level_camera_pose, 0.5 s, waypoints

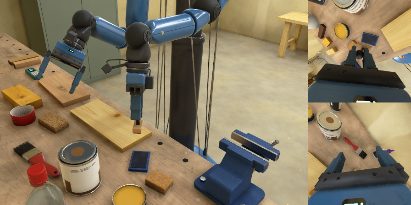R -303 393 797, -33 69 -65, -85 -51 -11, 94. L -51 449 704, -3 94 -33, 9 33 94, 23. Camera 633, 0 50 86, 100 0 0
R424598449467569435415449489094 L487612426497594467509533594023

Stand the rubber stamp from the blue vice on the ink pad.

R424610449 L487625426497594467509533594014
